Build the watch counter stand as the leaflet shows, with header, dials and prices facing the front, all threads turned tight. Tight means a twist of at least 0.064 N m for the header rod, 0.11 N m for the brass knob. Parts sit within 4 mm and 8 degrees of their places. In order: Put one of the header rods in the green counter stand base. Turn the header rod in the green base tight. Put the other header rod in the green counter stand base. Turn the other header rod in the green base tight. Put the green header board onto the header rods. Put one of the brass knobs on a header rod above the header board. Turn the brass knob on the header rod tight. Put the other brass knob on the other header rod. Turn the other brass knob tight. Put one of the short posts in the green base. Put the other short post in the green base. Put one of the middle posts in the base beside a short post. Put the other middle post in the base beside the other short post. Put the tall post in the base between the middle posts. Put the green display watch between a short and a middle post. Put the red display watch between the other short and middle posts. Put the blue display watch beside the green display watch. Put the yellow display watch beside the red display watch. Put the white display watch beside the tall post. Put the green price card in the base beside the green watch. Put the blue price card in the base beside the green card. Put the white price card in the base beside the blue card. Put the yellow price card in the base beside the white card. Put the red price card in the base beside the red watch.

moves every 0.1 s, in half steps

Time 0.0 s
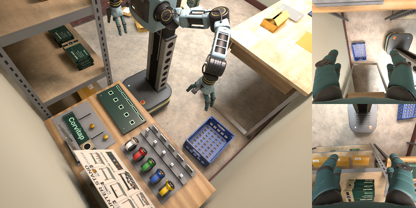C558 R459694505500600500561500420112t519434631i519566631m481566631r481434631e404652557 L572695385500600500439500580112t519566631i519434631m481434631r481566631e588639460

R501500504 L499498504t500499500i500501500m500501500r500499500
R497516520503502495500 L484500506498490508500t500488500i500512500m500512500r500488500
R491542545511504488500 L460504511497474522500t500488500i500512500m500512500r500488500
R487582575522506479500 L421512509497448543500t500489500i500511500m500511500r500489500
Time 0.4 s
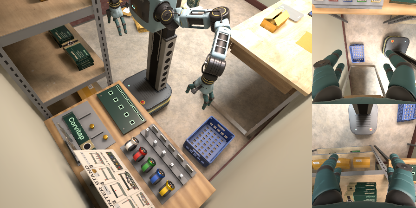C558 R459698508503600503560500420112t519434631i519566631m481566631r481434631e403653558 L568696385494600499434497575095t519555631i519444631m481444631r481556631e589639460

R487622600533508467500 L384520504501422562500t500489500i500511500m500511500r500489500
R500650614539512458500 L347526500509404577500t500489500i500511500m500511500r500489500
R521660619541518451500e477618591 L323528498519398587500t500489500i500511500m500511500r500489500
R545656615540524446500e489614594 L305526504532400593500t500489500i500511500m500511500r500489500
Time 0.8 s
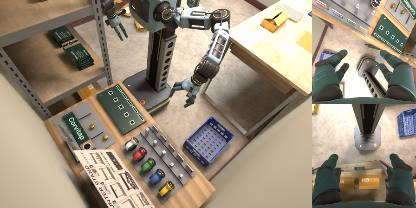C558 R460721525527594522554504416112t519434631i519566631m481566631r481434631e397670571 L544700385457590492414462534069t519542631i519456631m481456631r481544631e592643462

R566646607535532445500 L295522512542404595500t500489500i500511500m500511500r500489500
R580634582528546445500 L290516521550408595500t500489500i500511500m500511500r500489500
R590624554520558447500 L286508528558410595500t500495500i500511500m500511500r500489500
R587618508513574450500 L294502530565410595500t500495500i500505500m500505500r500495500
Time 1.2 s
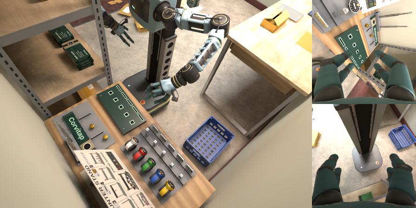C558 R471740537556579526537504407112t519434631i519566631m481566631r481434631e398687586 L514702387427566483436425486047t519531632i519467632m481467632r481533632e593649460

R577618464505590454500 L305496529570410592500t500498499
R555616415498604458500 L324496519575408587500t500492498i500508498m500508498r500492498
R528614373491616461500e550580546 L345500510581406580500t500499499i500502499m500502499r500498499
R493610350488626464500e557580537 L369510498587400572500t500496499i500508498m500508498r500492498
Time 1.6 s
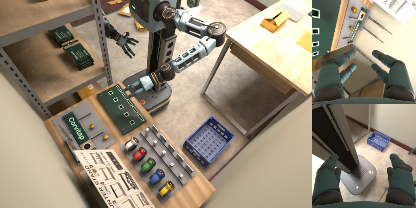C558 R483760523579559484479503402112t519434631i519566631m481566631r481434631e405702596 L481701389415535460503428431037t519526630i519473631m481473631r481527631e589655452

R458610341488636464500e568584534 L392526485592394560500t500503501i500499500m500499500r500501500
R433618388497630470500 L411546486600388546500t500502501i500498501m500498501r500502501
R423630462512618476500 L424568497609388528500
R422642530524602479500 L433572518605402510500
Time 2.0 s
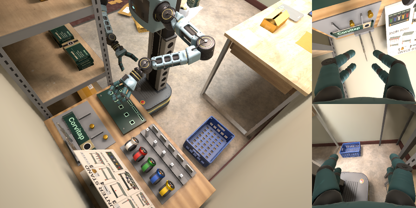C558 R475776506564547439428510431112t519434631i519566631m481566631r481434631e416714602 L468706385434541437557472423039t519528631i519473631m481473631r481527631e576664438

R427648568532594481500 L442560541592426494500
R454652639544582482500 L457538547567452488500
R496652728561568480500 Le442520475
R533650808576556478500
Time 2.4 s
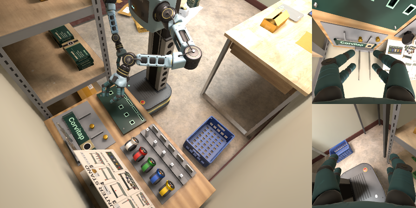C558 R467800524539556427408531475112t519434631i519566631m481566631r481434631e432718619 L460715390457569442580499440040t519528631i519472631m481472631r481528631e561674430

R558646849584548476500 L498500510
R553616796571536481500
R536572693547522487500
hold
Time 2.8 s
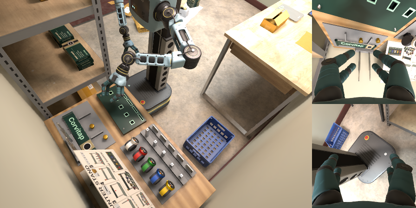C558 R476821573533578446411545511112t519434631i519566631m481566631r481434631e444711636 L460715392458570443581500441040t519528631i519472631m481472631r481528631e559674429

hold
hold
R498502501
hold
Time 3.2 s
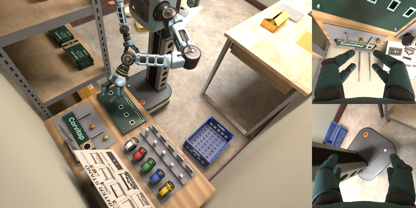C558 R476821575532579448412545513112t519434631i519566631m481566631r481434631e444711637 L460715391458571443581500441040t519528631i519472631m481472631r481528631e559674429

hold
L501496502
L503496503
hold
hold
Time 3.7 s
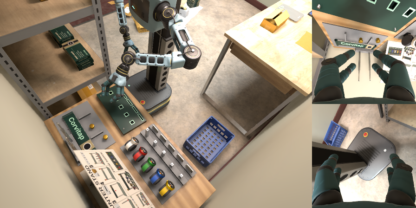C558 R475822575532579448412545513112t519434631i519566631m481566631r481434631e444711636 L460715391458571443581500441040t519528631i519472631m481472631r481528631e559674429

hold
hold
B501501500
B508505499
B519512497
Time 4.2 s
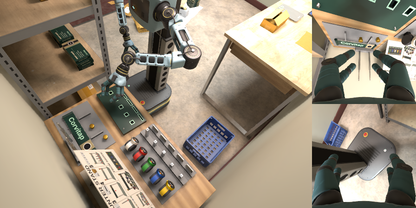C558 R475822574532579448411545513112t519434631i519566631m481566631r481434631e444711635 L460714391458570442581499441040t519528631i519472631m481472631r481528631e559673428

B532521496
B543527494
B549531494
B550532493
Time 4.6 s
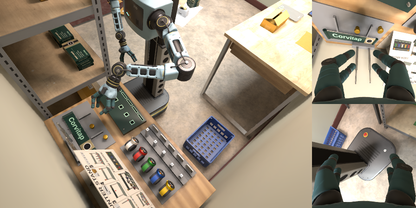C558 R467822553531579448412545515112t519434631i519566631m481566631r481434631e438711618 L449715370457571444580500439040t519528631i519472631m481472631r481528631e550674409

B547531494
B541526494
B532520496
B519512497
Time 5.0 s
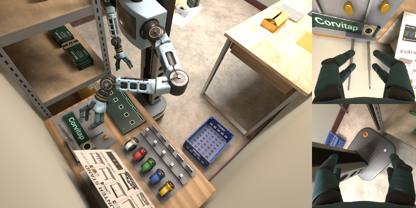C558 R461821536531579447412545516112t519434631i519566631m481566631r481434631e432711600 L440715353456571444579500438040t519528631i519472631m481472631r481528631e541673389

hold
hold
hold
hold
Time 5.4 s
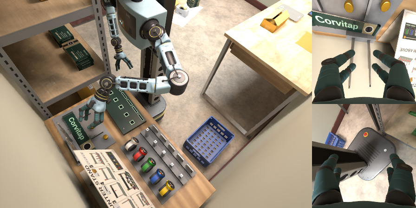C558 R461822536530579447412545516112t519434631i519566631m481566631r481434631e432711599 L440714354456570444579499438040t519528631i519472631m481472631r481528631e540673387

hold
hold
hold
hold
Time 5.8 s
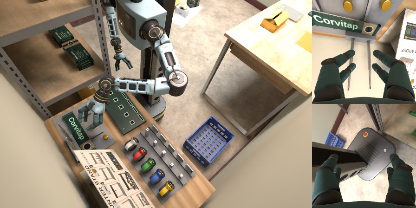C558 R461822535531579447412545516112t519434631i519566631m481566631r481434631e432711598 L439715353456571444579500438040t519528631i519472631m481472631r481528631e540674387

L499500489
L492508467
L483520438
L474532415
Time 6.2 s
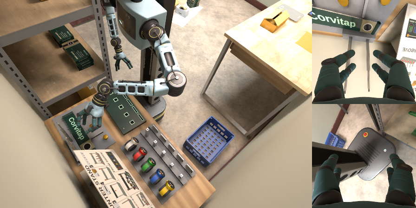C558 R461822536531579447412545516112t519434631i519566631m481566631r481434631e432711598 L438716349456571444579500438040t519528631i519472631m481472631r481528631e538674387

L467544409
L463552416
L468548438
L475536459
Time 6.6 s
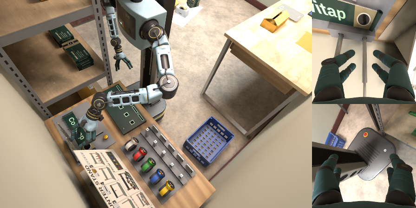C558 R461822535531579447412545516112t519434631i519566631m481566631r481434631e432711598 L432725334456571445578500438040t519528631i519472631m481472631r481528631e530679385

L487522478
hold
hold
hold
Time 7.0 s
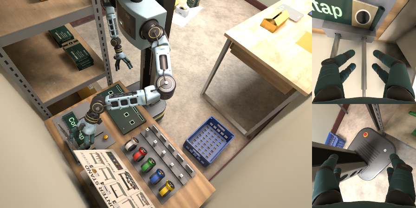C558 R461822536531579447412545516112t519434631i519566631m481566631r481434631e432711598 L431727332456571444578500438040t519528631i519472631m481472631r481528631e527680385

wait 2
L497506497t500495500i500505500m500505500r500494500
L490514489
L480530474502500500500t500495500i500505500m500505500
L472542464i500505499m500505499r500495499
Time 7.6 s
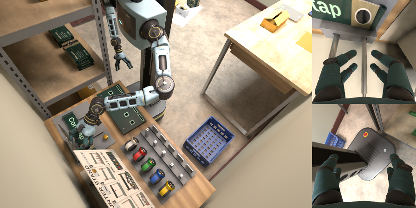C558 R461822536531579447412545516112t519434631i519566631m481566631r481434631e432711598 L430728331456571444578500438032t519523631i519476631m481476631r481523631e525681385

L471542466t500491497i500515495m500515495r500485495
L478534474t500496499i500506498m500506498r500494498
L487520484t500492497i500512496m500512496r500488496
Lt500504502i500494503m500494503r500507503
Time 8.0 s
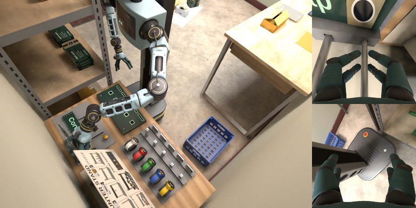C558 R461822536531579447412545516112t519434631i519566631m481566631r481434631e432711598 L425735325456571445578500438014t519516629i519486628m481486628r481513628e519684386

Li500493503m500493503
Li500491503
Li500496501r500504501
Lt500495500i500505500m500505500r500495500
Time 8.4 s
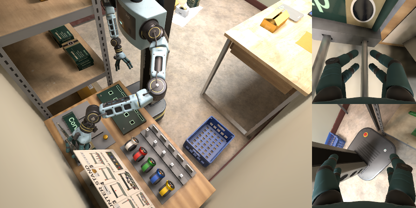C558 R461822536531579447412545516112t519434631i519566631m481566631r481434631e432711598 L425735325456571445578500438025t519521631i519480631m481481631r481520631e518685386

Li500505500m500505500
Lt500494500i500505500m500505500r500494500
Lt500495500i500505500m500505500r500494500
Lt500495500i500505500m500505500r500495500
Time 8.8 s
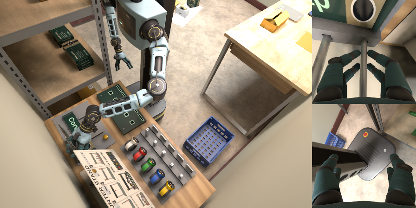C558 R461822536531579447412545516112t519434631i519566631m481566631r481434631e432711598 L425735325456571445578500438013t519514631i519485631m481486631r481514631e518685386

L500500500t500496498i500507497m500506497r500493497
Lt500487494i500520491m500518491r500482491
Lt500480489i500530482m500527483r500473483
L501498502t500482491i500527485m500521488r500479488
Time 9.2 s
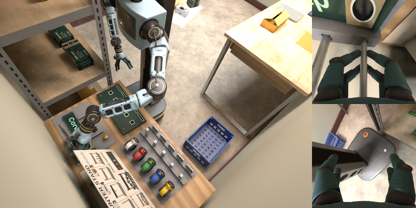C558 R461822536531579447412545516112t519434631i519566631m481566631r481434631e432711598 L425736325456571445579500438008t519512630i519487631m481494628r481505628e518685386

Lt500482491i500528484m500520488r500480488
Lt500482491i500529483m500521487r500479487
hold
hold
L501488502
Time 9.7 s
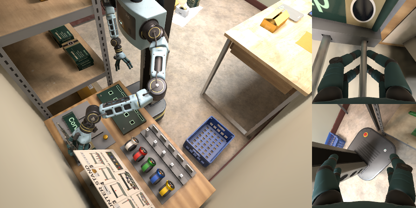C558 R461822536531579447412545516112t519434631i519566631m481566631r481434631e432711598 L425736325456571445578500438008t519511630i519487631m481494628r481505628e518685386

L501476502
L501452502
L501434502
L505418505
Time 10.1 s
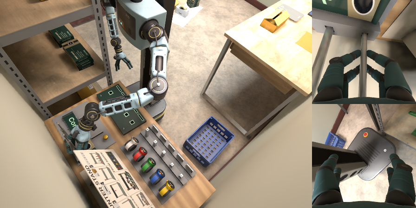C558 R461822536531579447412545516112t519434631i519566631m481566631r481434631e432711598 L425728325456571445579500438008t519511630i519487631m481494628r481505628e519683385

L512414509500496500500
L531426524500486500500
L554442538500472500500
L582468560500458500500
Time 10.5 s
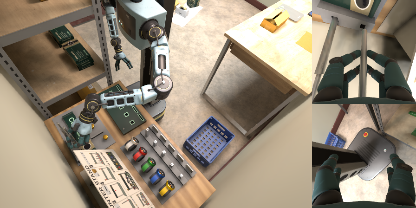C558 R461822536531579447412545516112t519434631i519566631m481566631r481434631e432711598 L430717328461571441584500445008t519511630i519487631m481494628r481505628e523679385

L605488576500446500500e564478506
L620504588500438500500
L629510593500432500500
L633514595500430500500
